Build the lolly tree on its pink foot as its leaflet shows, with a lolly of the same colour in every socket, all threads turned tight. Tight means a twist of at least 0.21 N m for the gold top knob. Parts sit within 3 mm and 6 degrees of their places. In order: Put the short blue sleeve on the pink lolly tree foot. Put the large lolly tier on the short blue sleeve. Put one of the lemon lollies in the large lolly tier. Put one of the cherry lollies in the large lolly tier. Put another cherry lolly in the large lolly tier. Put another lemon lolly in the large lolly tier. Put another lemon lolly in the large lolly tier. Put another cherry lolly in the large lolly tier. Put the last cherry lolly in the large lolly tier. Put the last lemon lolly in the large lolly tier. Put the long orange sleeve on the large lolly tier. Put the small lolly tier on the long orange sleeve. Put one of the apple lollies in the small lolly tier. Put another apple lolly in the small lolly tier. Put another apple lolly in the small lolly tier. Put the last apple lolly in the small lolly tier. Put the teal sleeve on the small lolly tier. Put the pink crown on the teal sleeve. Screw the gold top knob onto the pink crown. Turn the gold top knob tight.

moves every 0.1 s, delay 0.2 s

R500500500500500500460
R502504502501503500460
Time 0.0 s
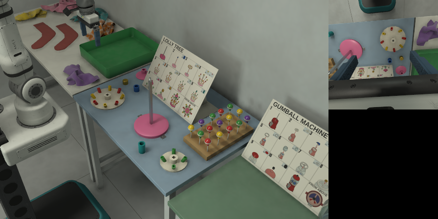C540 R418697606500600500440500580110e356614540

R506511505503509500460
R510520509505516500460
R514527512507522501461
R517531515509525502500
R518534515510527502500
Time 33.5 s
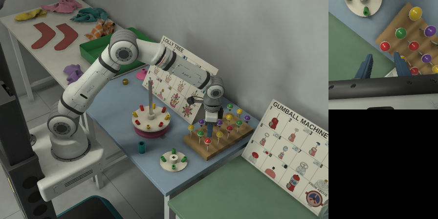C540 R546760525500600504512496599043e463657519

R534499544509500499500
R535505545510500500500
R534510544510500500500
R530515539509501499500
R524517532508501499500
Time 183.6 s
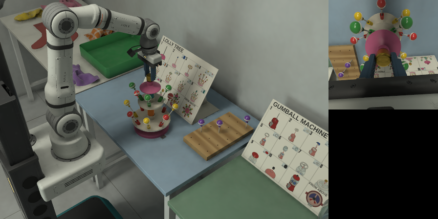C540 R483727575500600500447500585031e412635525

R501500498500557500500
R500500498500557500500
R500500498500557500500
R500500498500557500500
R500500498500557500500
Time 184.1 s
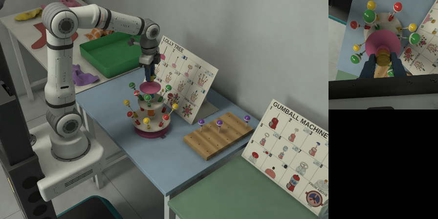C540 R483727575500600500549500587031e411635525

R500500498500557500500
R500500499500557500500
R500500499499557500500
R500500499499555500500
R500500499500547500500
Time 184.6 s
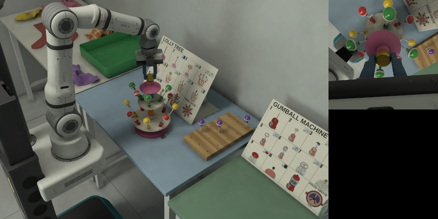C540 R483727575500600500600500498031e411635525

R500500499500534500510
R500500499500507500500
R500500499500478500500
R500500499500458500500
R500500500500447500500
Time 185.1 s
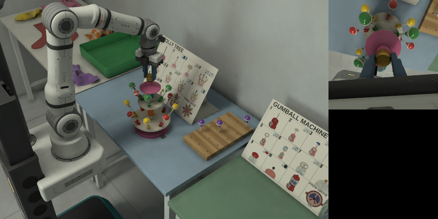C540 R483727575500600500586500449035e411635525

R500500500500443500500
R500500500500443500500
R500500500500443500500
R500499500500442500500
R500499500500442500500
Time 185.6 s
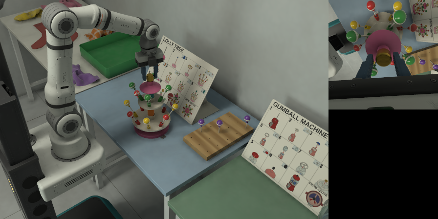C540 R483727575500600500589500546041e411635525

R500500500500443500500
R500500500500443500500
R500500500500443500500
R500499500500443500500
R500499500500443500500
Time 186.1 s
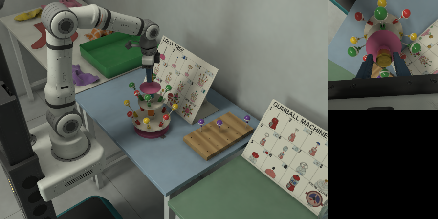C540 R483727575500600500501500600041e411635525

R500500500500443500500
R500500500500442500500
R500500500500442500500
R500500500500443500500
R500500500500443500500
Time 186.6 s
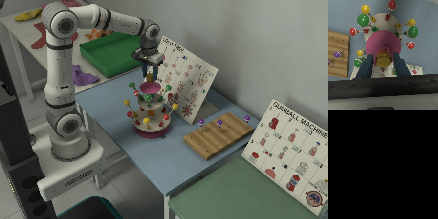C540 R483727575500600501412500547041e411635525

R500500500500443500500
R500499500500443500500
R500499500500443500500
R500500500500442499500
R500500500501442500500
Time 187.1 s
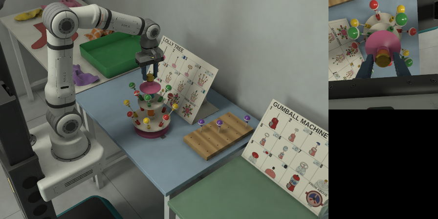C540 R483727575499600500417499445041e412635525

R500500500500443500500
R501500500500445500485
R500500500500452500500
R500499500501463500500
R500499500500480500500
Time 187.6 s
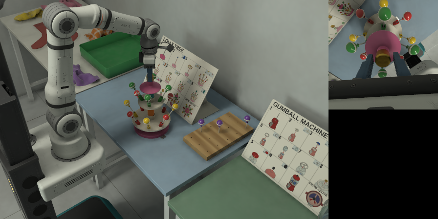C540 R483727575499600500507500400037e412635525

R500499499500493500500
R500499499500499500500
hold
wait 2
R500500499500515500500
R500500499500531500500
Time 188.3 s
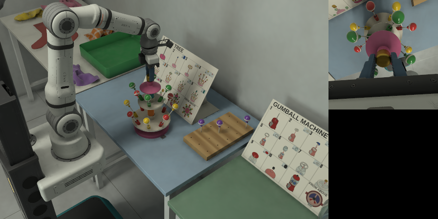C540 R483727575500600500533500406031e412635525

R500500499500544500500
R500500499500553500500
R500500499500557500500
R500500500500558500500
R500500500499558500500
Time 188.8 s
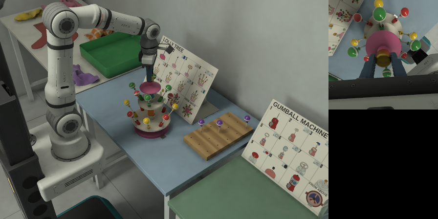C540 R483727575500600500462500407031e412635525

R500500500499557500500
R500500500500557500500
R500500500500557500500
R500500500500558500500
R501500500500558500500
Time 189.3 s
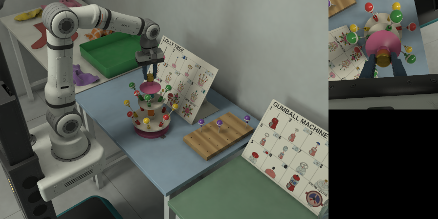C540 R483727575500600500402500479031e412635525

R501500500500557500500
R501500500500557500500
R501500500500558500500
R501500500500558500500
R501500500500557500500
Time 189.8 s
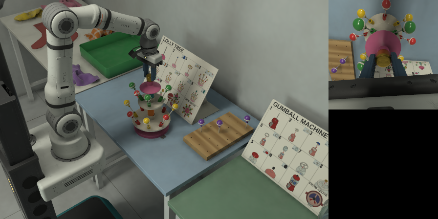C540 R483727575500600500436500577031e412635525

R501500500500557500500
R501500499500558500500
R501500499499558500500
R501500499499557500500
R501500499499557500500
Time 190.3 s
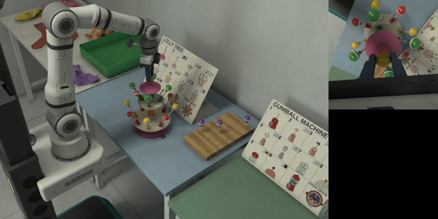C540 R483727575500600500539500592031e412635525

R501500499499558499500
R501499499499558499500
R501499499500557500500
R501500499500556500500
R500499499500548500500
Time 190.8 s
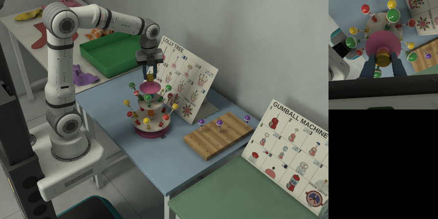C540 R483727575500600500600500509031e412635526

R500499499500534500510
R500499499500506500500
R500499499500478500500
R500500499500458500500
R500500500500447500500
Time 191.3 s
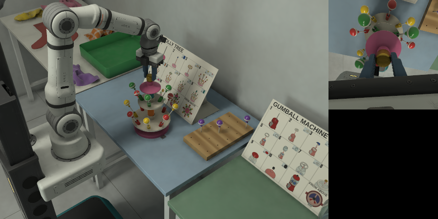C540 R483727575500600500583501445034e412635525

R500500500500443500500
R500500500500443500500
R500500500500443500500
R500500500500443500500
R500500500500443500500
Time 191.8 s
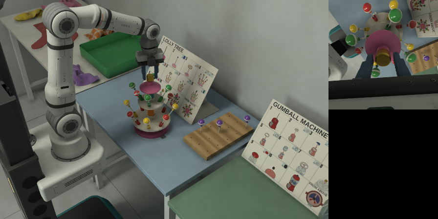C540 R483727575500600500594500535041e412635525

R500500500500443500500
R500500500500442500500
R500499500500442500500
R500499500500443500500
R500500500500443500500
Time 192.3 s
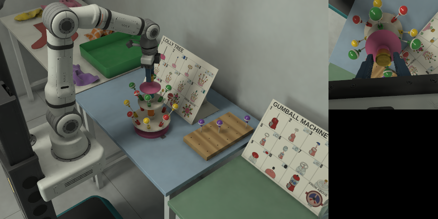C540 R483727575500600500513500599041e412635525

R500500500500443501500
R500500500500443501500
R500500500500443500500
R500500500500443500500
R500500500500442500500
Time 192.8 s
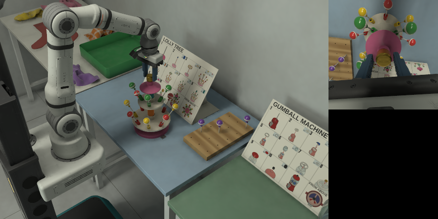C540 R483727575500600500418500558041e412635525

R500500500501442500500
R499500500501443500500
R500499499500443500500
R500499500500443500500
R500500500500443500500
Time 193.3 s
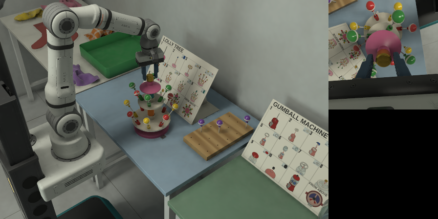C540 R483727575499600500416500445041e412635525

R500500500500443500500
R500500500500444500485
R500500500501452500500
R500500500501463500500
R500500500500479500500
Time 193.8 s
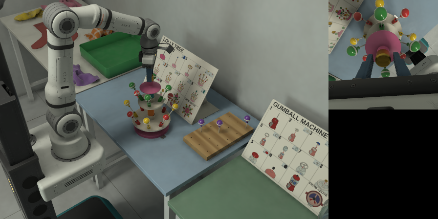C540 R483727575499600499497499400041e412635526

R500500499
hold
R500500499500501500494
hold
hold
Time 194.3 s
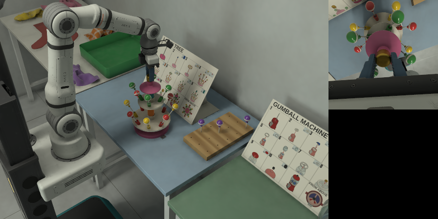C540 R483727575499600500532500405031e412635526

R500500499500514500500
R500500499500530500500
R500500499500544500500
R500500499500553500500
R500500499499557500500
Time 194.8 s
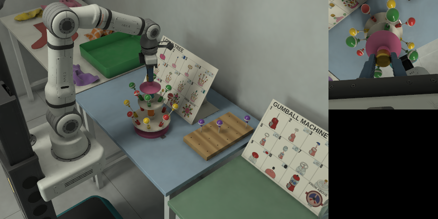C540 R483727575499600500511500401031e412635525

R500500499499557500500
R500500500499557500500
R500500500500558500500
R500500500500558500500
R500500500500557500500
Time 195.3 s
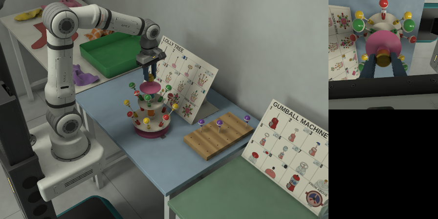C540 R483727575500600500419500441031e412635525

R500500500500557500500
R501500500500557500500
R501500500500557500500
R501500500500558500500
R501500500500558500500
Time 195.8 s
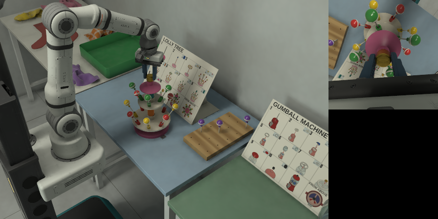C540 R483727575500600500410500543031e411635525

R501500500500557500500
R501500500500557500500
R501500499500557500500
R501500499500557500500
R501500499500558500500
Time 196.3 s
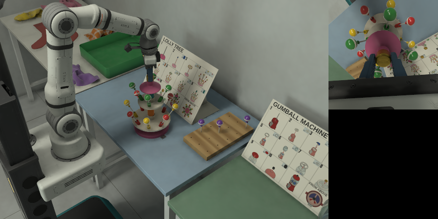C540 R483727575500600500496500600031e411635525

R501500499500558500500
R501500499500557500500
R501500499500557500500
R501500499499558500500
R501500499499558500500
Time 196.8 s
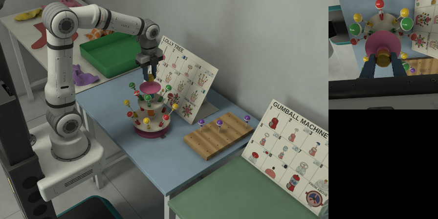C540 R483727575500600500591500541031e412635525

R501500499500556500500
R500500499500547500500
R500500499500534500510
R500500499500507500500
R500500499500478500500
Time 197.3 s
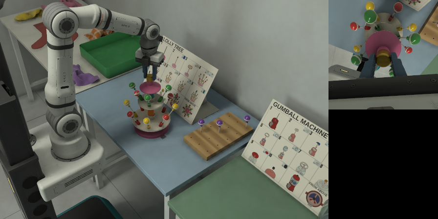C540 R483727575500600500588500452031e412635525

R500499499500458500500
R500499500500447500500
R500500500500443500500
R500500500500443500500
R500500500500443500500
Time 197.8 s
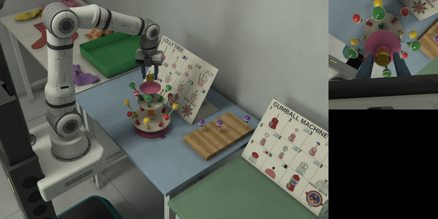C540 R483727575500600500600500493041e412635525

R500500500500443500500
R500500500500443500500
R500500500500442500500
R500500500500442500500
R500500500500443500500
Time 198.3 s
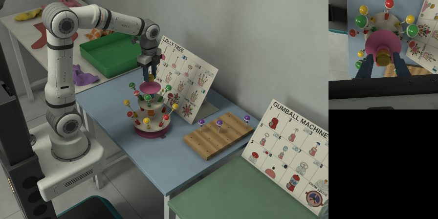C540 R483727575500600500553500585041e412635525

R500500500500443500500
R500499500500443500500
R500499500500443500500
R500500500500443500500
R500500500500443500500
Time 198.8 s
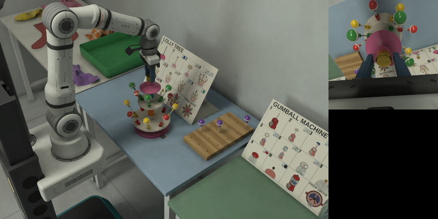C540 R483727575500600500450500587041e412635525

R500500500500442500500
R500500500500442500500
R500500500500443500500
R500500500500443500500
R500500500500443500500
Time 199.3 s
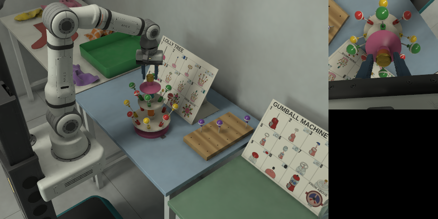C540 R483727575500600500400500496041e412635525

R500500500500443500500
R500500500500443500500
R500499499500442500500
R500499499501444500485
R500500500501453500500
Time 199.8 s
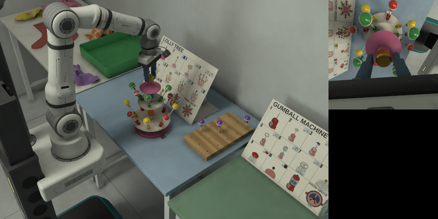C540 R483728575499600500456500410041e412635526

R500500500500463500500
R500500500500479500500
hold
hold
hold
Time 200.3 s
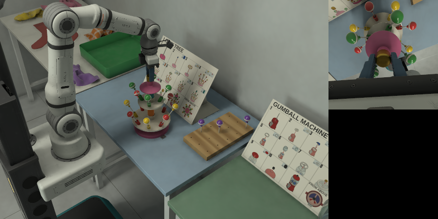C540 R483727575499600500532500405031e412635526

hold
R499500499500515500500
R499500499500531500500
R499500499500544500500
R499500499500553500500
R499500499500558500500
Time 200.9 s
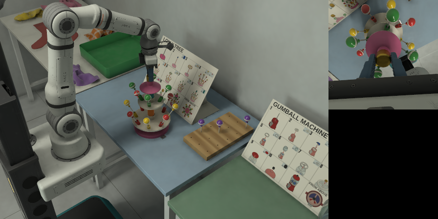C540 R483727575500600500511500401031e412635525

R499500500500559500500
R500500500500558501500
R500500500500558501500
R500500500499558500500
R500500500499557500500
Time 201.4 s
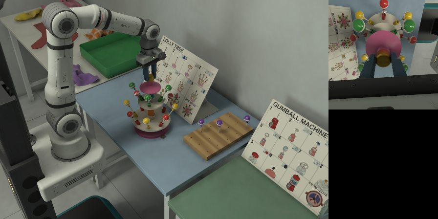C540 R483728575500600501420500440031e412635525

R500500500500557500500
R501500500500558500500
R501500500500558500500
R501500500500557500500
R501500500500557500500
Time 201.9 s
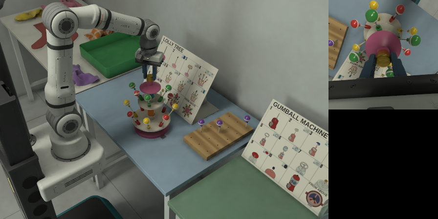C540 R483728575500600500410500544031e412635525

R501500500500557500500
R502500500500558500500
R502500500500558499500
R502500499500557499500
R502500499500557500500
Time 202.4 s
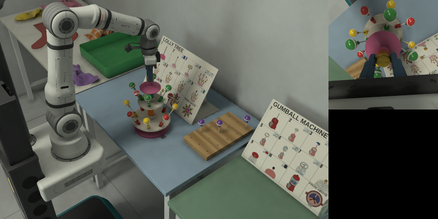C540 R483728575499600500496500600031e412635525

R502500499500558500500
R501500499499558500500
R501500498499557500500
R501500498499557500500
R501500498499557500500
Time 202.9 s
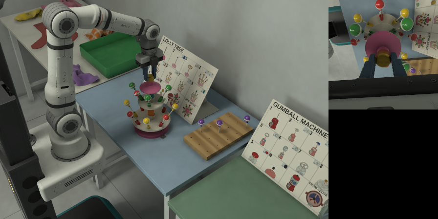C540 R483728576500600500592500540031e412635525

R501500498499556500500
R500500498499548500500
R500500498500534500510
R500500498500506500500
R500500499500478500500
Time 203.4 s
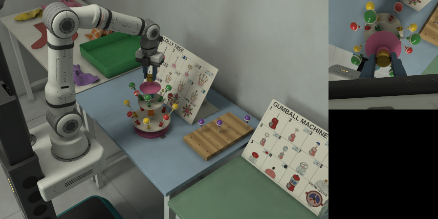C540 R483728575500600500588500452031e412635526

R500500500500458500500
R500500500500447500500
R500499500500444499500
R500499500500443500500
R500500500500443500500
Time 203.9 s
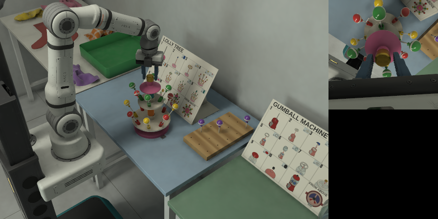C540 R483728575500600500600500493041e412635525

R500500500500443500500
R500500500500442500500
R500500500500442500500
R500500500500443500500
R500500500500443500500
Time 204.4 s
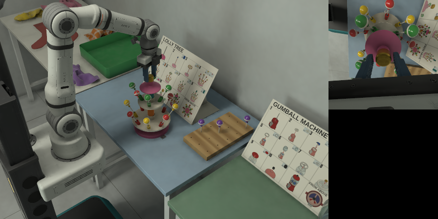C540 R483728575500600500543500590041e412635525

R500500500500443500500
R500500500500443500500
R500500500500443500500
R500499500500443500500
R500499500500442500500
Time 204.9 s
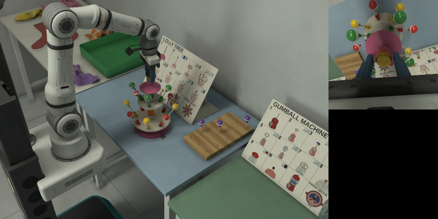C540 R483728575500600500450500587041e412635525

R500500500500442500500
R500500500500443500500
R500500500500443500500
R500500500500443500500
R500500500500443500500
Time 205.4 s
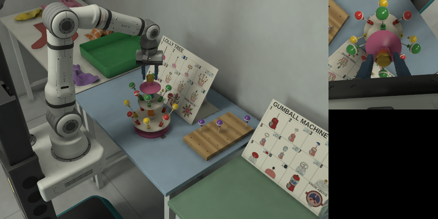C540 R483728575500600500400500496041e412635525

R500500500500443500500
R500500500500442500500
R500500500500442500500
R500500499500444500478
R499499499500453500500
